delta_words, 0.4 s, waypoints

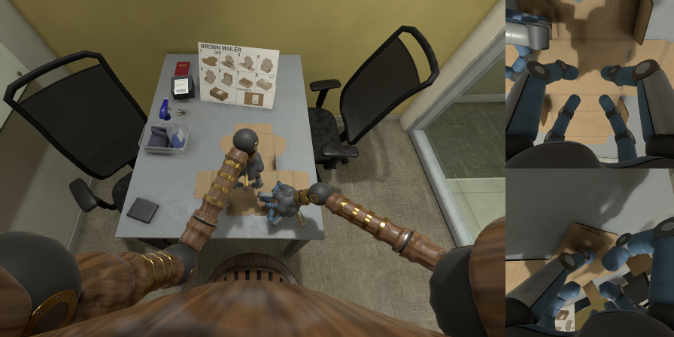R 66 981 334, -60 79 13, -77 -62 17, 15, tips 0 0 177, 35 0 132, 0 34 132, -34 0 132. L -23 894 422, 0 100 0, -70 0 -71, 55, tips 0 38 179, 37 0 179, 0 -37 179, -37 0 178. Base. Head 1 62. Camera 1005, 0 88 47, 100 0 0

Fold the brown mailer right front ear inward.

R right 43 up 54 near 2 tipright 1 open 28t500475511i500500500m499500500r500500500 L right 1 down 63 away 16 open 1i500500500m500499500r499500500 B500500500 E500500
